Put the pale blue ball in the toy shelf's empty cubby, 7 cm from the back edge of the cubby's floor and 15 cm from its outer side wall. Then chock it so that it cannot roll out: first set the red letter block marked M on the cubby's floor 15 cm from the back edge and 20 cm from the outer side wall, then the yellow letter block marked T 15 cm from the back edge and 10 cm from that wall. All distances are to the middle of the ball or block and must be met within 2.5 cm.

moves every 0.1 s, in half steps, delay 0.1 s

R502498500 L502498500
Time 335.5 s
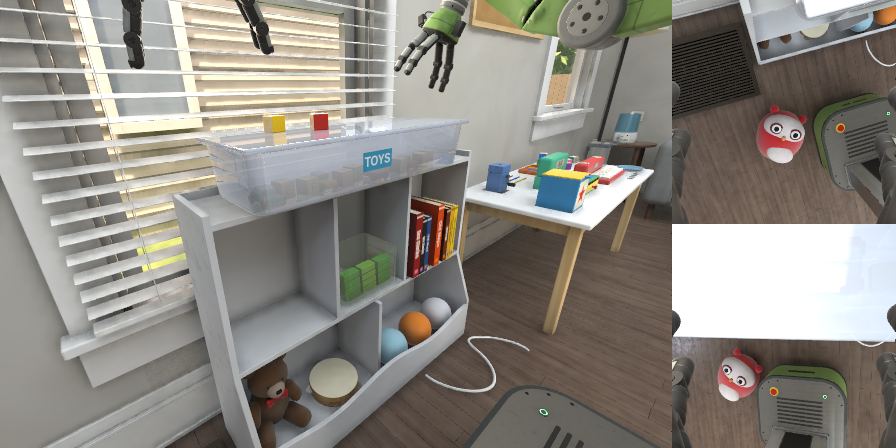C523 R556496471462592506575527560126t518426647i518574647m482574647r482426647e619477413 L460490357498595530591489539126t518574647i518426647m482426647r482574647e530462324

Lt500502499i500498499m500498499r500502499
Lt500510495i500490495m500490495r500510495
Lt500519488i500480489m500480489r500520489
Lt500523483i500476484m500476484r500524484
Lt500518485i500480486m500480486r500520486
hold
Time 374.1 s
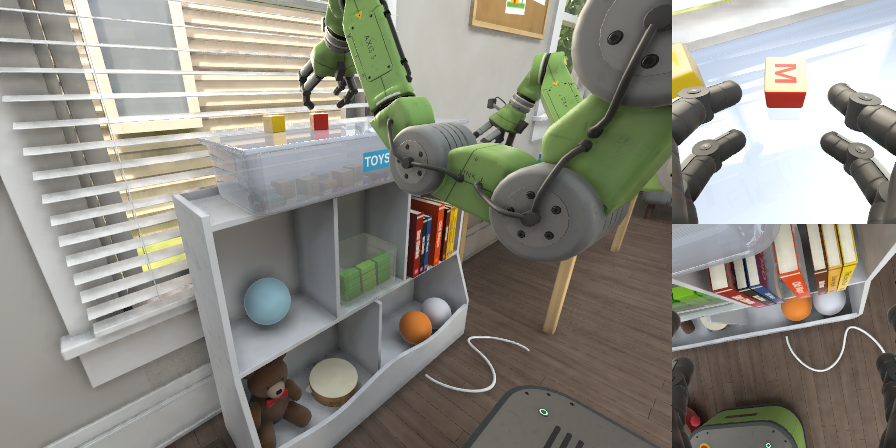C523 R608549486461587531584520551126t518426647i518574647m482574647r482426647e640543408 L494506446476565572595500531054t518535647i518465646m482465646r482534646e535527363

L492528526502498500500
L488538537
L489540541t500498500i500501500m500501500r500499500
L488534535t500496499i500506499m500506499r500494499
L491526528t500498500i500501500m500501500r500499500
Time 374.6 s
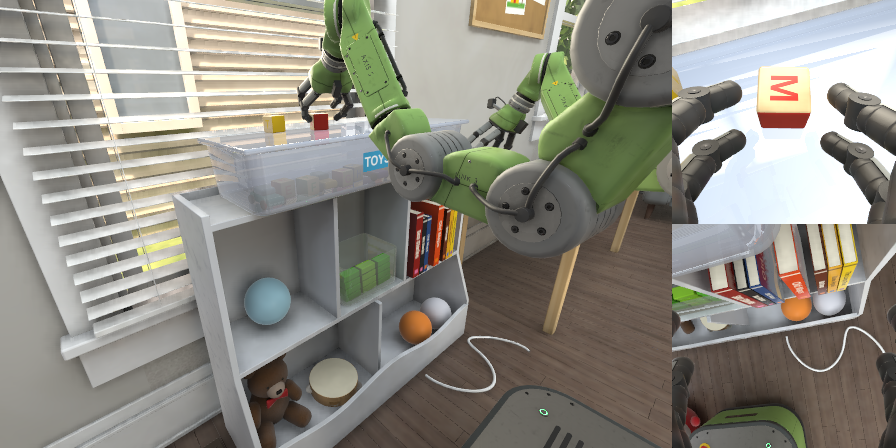C523 R608549486461587531584520551126t518426647i518574647m482574647r482426647e640543408 L491515455476565572595500532051t518533647i518467646m482467646r482533646e535531366

L493520519t500498500i500502500m500503500r500498500
L495514515t500492498i500510498m500511498r500490498
L496506509t500498500i500502500m500502500r500498500
Lt500492499i500512498m500511498r500488498
Lt500503501i500496501m500495501r500504501
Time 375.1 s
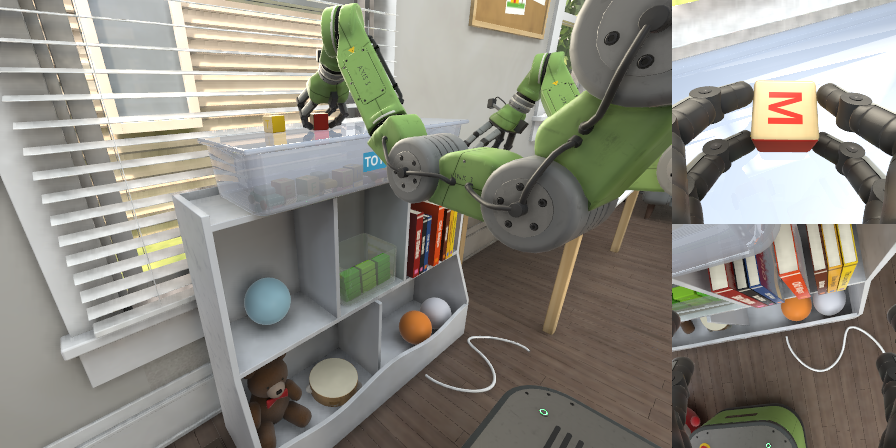C523 R608549486461587531584520551126t518426647i518574647m482574647r482426647e640543408 L490519460476564573595500532039t518528646i518473645m482473646r482527646e535531367

Lt500500501i500498501m500498501r500503501
Lt500496499i500506499m500506499r500494499
Lt500488497i500518496m500518496r500482496
Lt500482494i500526491m500526491r500474491
Lt500486496i500520494m500521494r500479494
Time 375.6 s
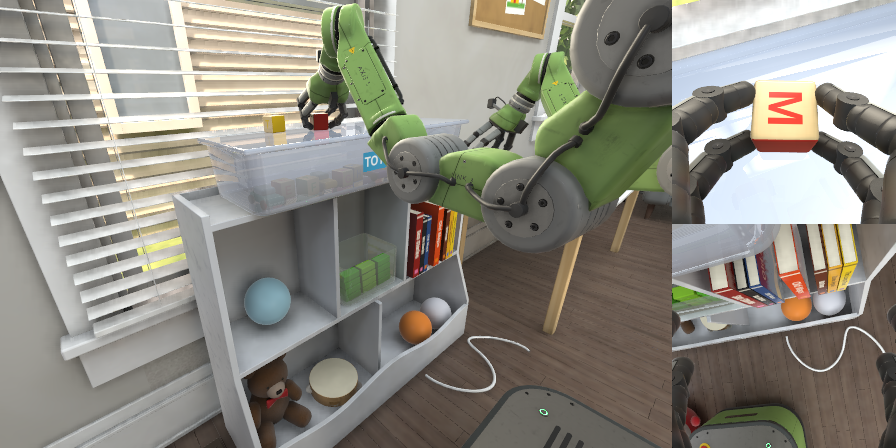C523 R608549486461587531584520551126t518426647i518574647m482574647r482426647e640543408 L490519459476564573595500532035t518526646i518475646m482475646r482526646e535532367

L502496498i500519494m500519494r500480494
L501492496
L503474491i500520493m500520493r500479493
L505454483t500486495m500521493
L509448470500498500500t500485495i500521493r500478493
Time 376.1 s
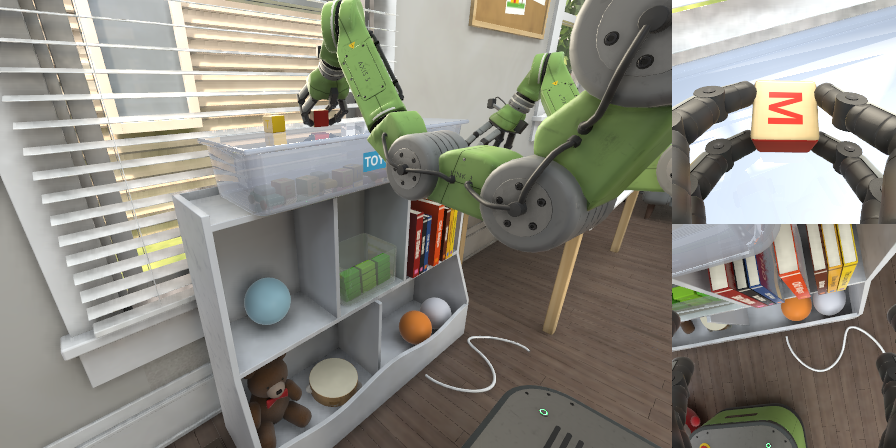C523 R608549486461587531584520551126t518426647i518574647m482574647r482426647e640543408 L490514458476564573595500532034t518526646i518475646m482475646r482526646e535529367

L514454463
L510472474i500522492m500523492r500477492
hold
L500498498
hold
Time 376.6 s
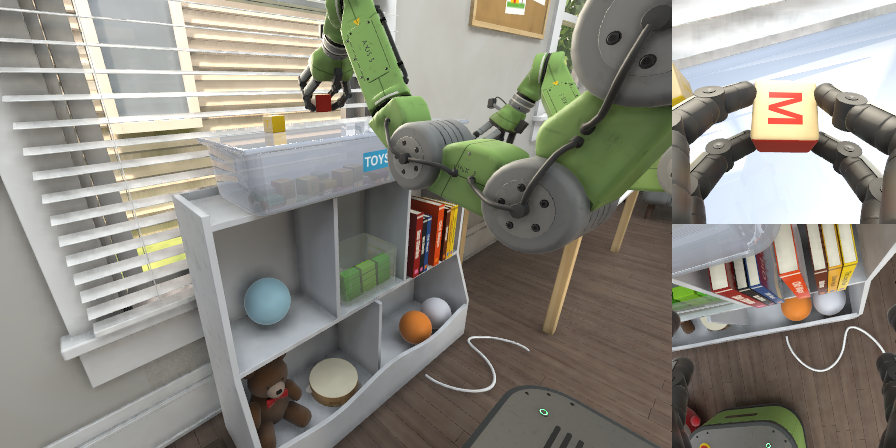C523 R608549486461587531584520551126t518426647i518574647m482574647r482426647e640543408 L492508453475564573594500533034t518526646i518475646m482475646r482526646e535526366

L503498493
L519498472498496502500
L537498449495490507500e527520483
L556498427494486509500e542526474
L564502413491484508500
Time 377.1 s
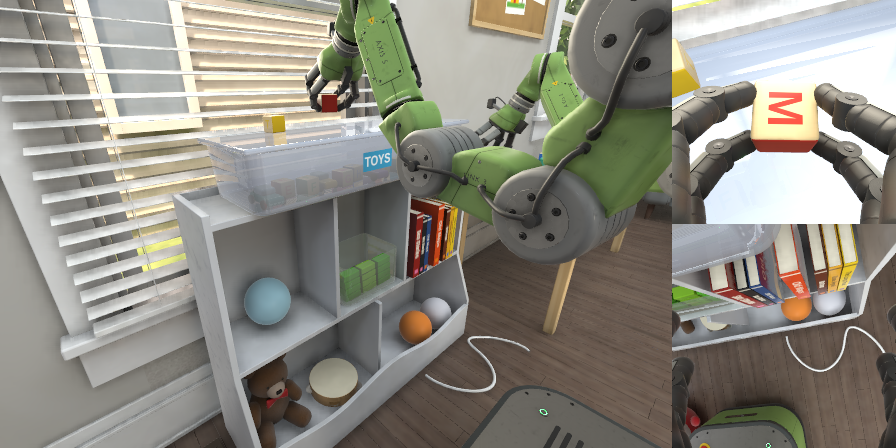C523 R608549486461587531584520551126t518426647i518574647m482574647r482426647e640544408 L499508443468565569592504538034t518526646i518475646m482475646r482526646e541530362

L567510407491484506500
L563520407491484506500
L557536410490484502500
L548554416489484496500
L532576431490488492500
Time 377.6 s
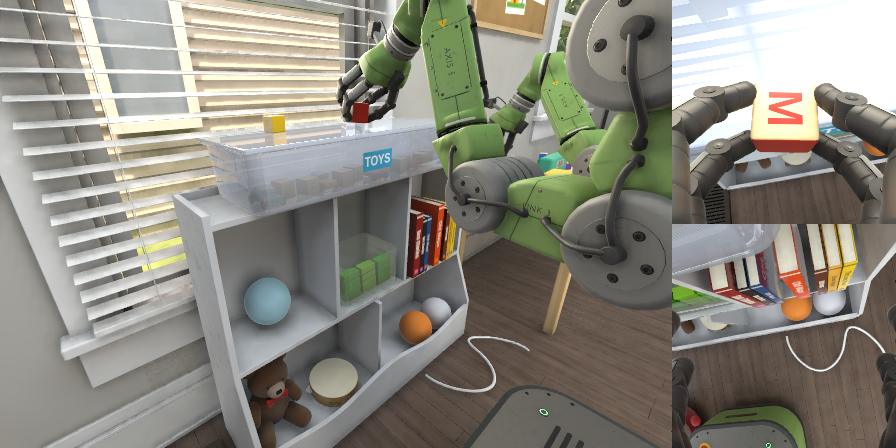C523 R608549486461587531584520551126t518426647i518574647m482574647r482426647e640544408 L514516419456568559585511551034t518526646i518475646m482475646r482526646e556540346

L515594449492490489500
L500606464494492489500
L491610473494494489500
L486612480494496491500
L481610485497496494500
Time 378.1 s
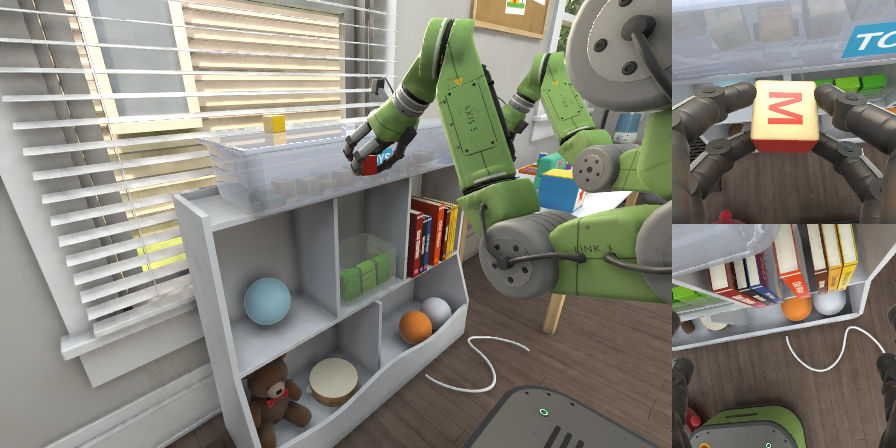C523 R608549486461587531584520551126t518426647i518574647m482574647r482426647e640544408 L515540410459574553583506556034t518526646i518475646m482475646r482526646e560552333

L478610490497496496500
L474610492497496496500
L473608497
L473608499498498498500
L471608499500496500500
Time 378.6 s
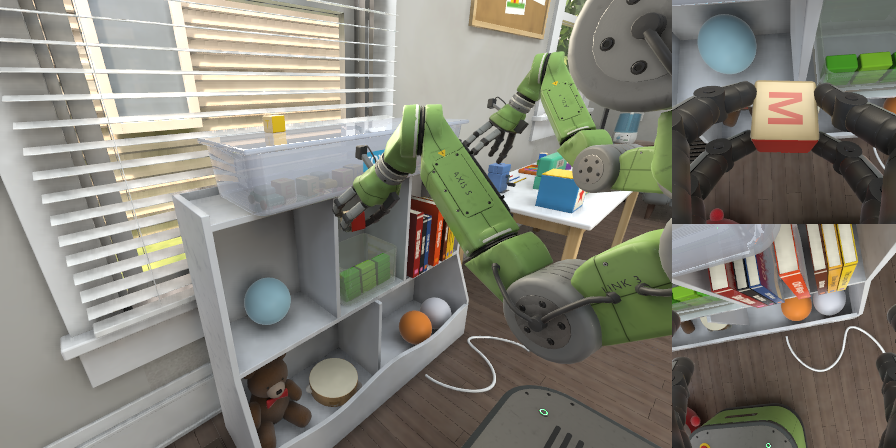C523 R608549486461587531584520551126t518426647i518574647m482574647r482426647e640544408 L507573409460577550581505558034t518526646i518475646m482475646r482526646e565565321

L467608500502496500500
L465606500504496501500
L464604502505498503500
L460606503507498505500
L456604506511496504500
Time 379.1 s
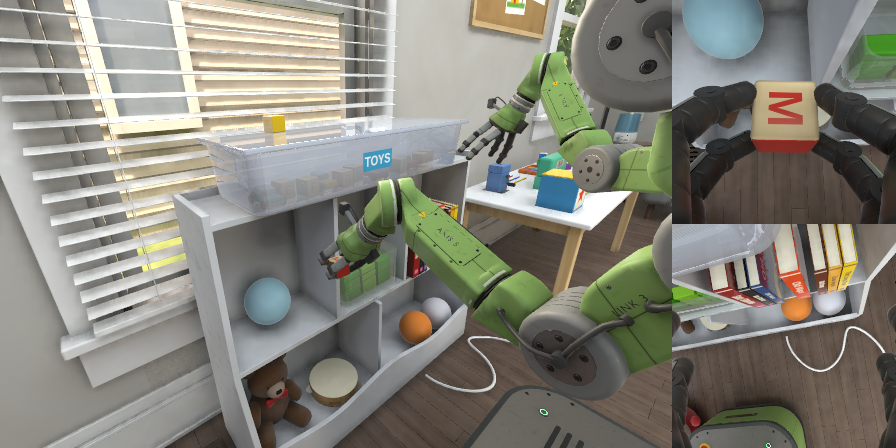C523 R608549486461587531584520551126t518426647i518574647m482574647r482426647e640544408 L499599410458576550580504560034t518526646i518475646m482475646r482526646e567570317

L453600509513496506500
L451598511514496508500
L448598515514496508500
L447594522514498508500
L449584532511498506500
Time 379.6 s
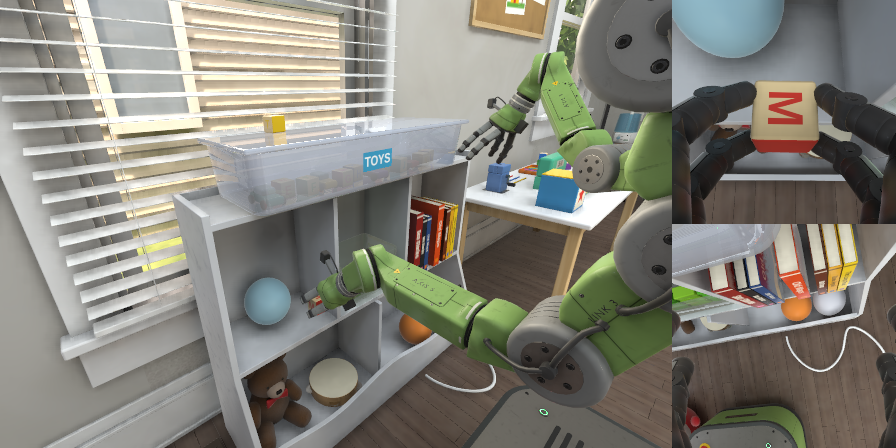C523 R608549486461587531584520551126t518426647i518574647m482574647r482426647e640544408 L484629414453567557577501563034t518526646i518475646m482475646r482526646e564576321

L452574539
L462558539
L473544531
L485532519
L492522512
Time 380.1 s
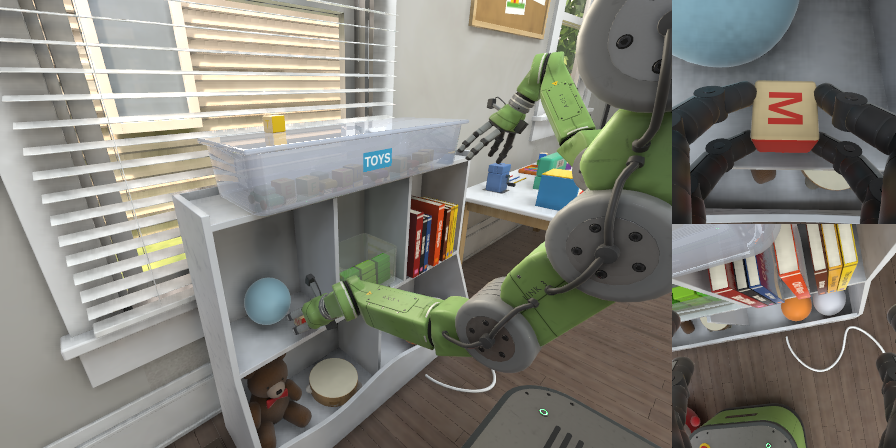C523 R608549486461587531584520551126t518426647i518574647m482574647r482426647e640544408 L475645423451565559577500564034t518526646i518475646m482475646r482526646e553575333

L497512507
L498502502
hold
hold
L500498500502500502500
